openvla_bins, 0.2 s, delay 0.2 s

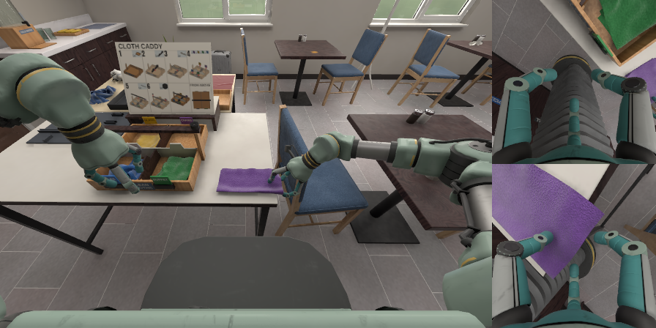R 134 80 660, -52 57 64, 86 35 38, 70, tips 0 -44 147, 37 21 146, -37 21 146. L -308 42 435, 0 67 74, 27 -72 64, 61, tips 0 38 146, 33 -19 146, -33 -19 146. Base. Head 0 48. Camera 537, 0 -67 -75

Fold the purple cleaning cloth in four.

127 127 127 128 128 128 100 128 127 128 128 129 128 128 129 128 128 128 128 128 128 128 109 128 128 128 128 128 128 128 128 128 128 128 128 128 128
